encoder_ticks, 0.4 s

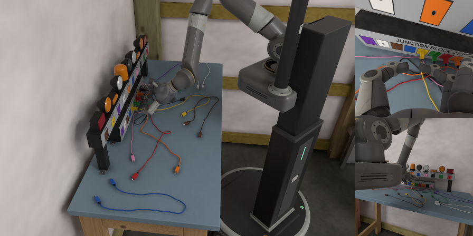R joints -26 51 31 125 39 -56 62, 444 481 932, 56 52 -64, 76 -64 13, 21, tips 0 -23 158, 30 121 160, 0 21 160, -30 125 157. Torso joints 861. Base. Camera -620 1118 1778, 63 -50 -60, -62 -78 0
1748,2632,2403,3473,2495,1410,2748,21,0,-23,158,30,121,160,0,21,160,-30,125,157,861,0,0,2048

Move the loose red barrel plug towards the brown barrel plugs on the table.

1594,2517,2335,3410,2703,1780,2414,21,0,-23,158,30,125,156,0,22,160,-30,124,157,861,0,0,2048
